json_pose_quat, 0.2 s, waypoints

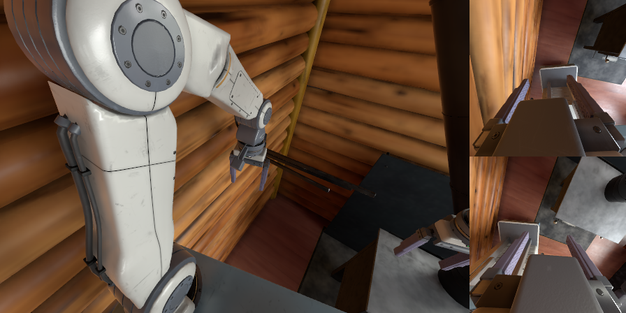R 540 -324 1131, 6 -5 -100, 1 -100 5, 80. L 593 131 1159, 0 0 -100, 0 -100 0, 80. Camera 238 50 1596, 70 24 -67, 34 -94 1
{"right": {"position": [0.540, -0.324, 1.131], "rotation": [0.023, 0.999, 0.003, 0.028], "gripper": 0.080}, "left": {"position": [0.593, 0.131, 1.159], "rotation": [0.001, 1.000, 0.000, 0.002], "gripper": 0.080}}

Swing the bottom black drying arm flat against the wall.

{"right": {"position": [0.573, -0.335, 1.108], "rotation": [0.053, 0.996, 0.011, 0.076]}, "left": {"rotation": [0.001, 1.000, 0.001, 0.001]}}
